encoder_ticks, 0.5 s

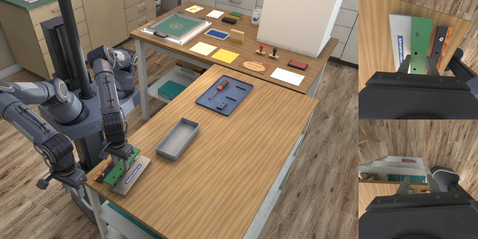R joints 42 41 47 73 -49 80 -101, 532 -386 111, 0 1 -100, -95 -32 0, 46. L joints -57 76 -41 51 25 74 138, 506 -175 60, 0 1 -100, -95 -31 -1, 41. Torso joints 508. Camera 1221 -571 996, -53 53 -66, 71 71 1
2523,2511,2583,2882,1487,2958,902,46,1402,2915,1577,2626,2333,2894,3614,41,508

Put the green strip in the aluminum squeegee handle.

2523,2511,2583,2882,1487,2958,902,46,1405,2929,1581,2615,2336,2886,3619,31,508
